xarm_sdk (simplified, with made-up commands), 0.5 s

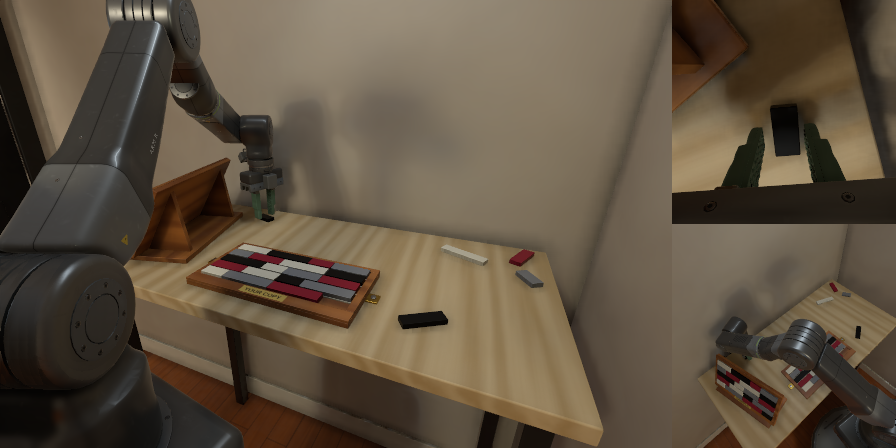R 648 263 23, 0 0 -100, 99 -17 0, 35. Base. Camera -20 -363 342, 80 47 -37, 51 -86 0
arm.set_servo_cartesian([648.0, 262.6, 23.2, 179.9, -0.2, 80.2])
arm.set_gripper_position(270)
base.move(0.0, 0.0, 0.0)

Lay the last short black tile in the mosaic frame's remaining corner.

arm.set_servo_cartesian([647.7, 261.9, 19.6, 180.0, -0.2, 80.2])
arm.set_gripper_position(108)
base.move(0.0, 0.1, 0.0)
